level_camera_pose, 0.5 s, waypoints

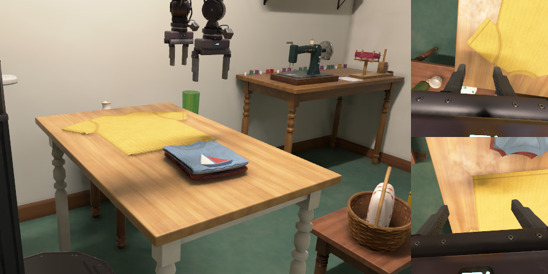R 27 214 1273, 0 100 0, -81 0 -59, 110. L -99 213 1568, 0 100 0, -76 0 -65, 48. Base. Camera 1211, 2 32 95, 100 -5 0
R507553568500600500419500441110 L475553642500600500424500435048 B500500500

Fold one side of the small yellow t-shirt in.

R507554568 L479553642500600500419500442048 B499500500
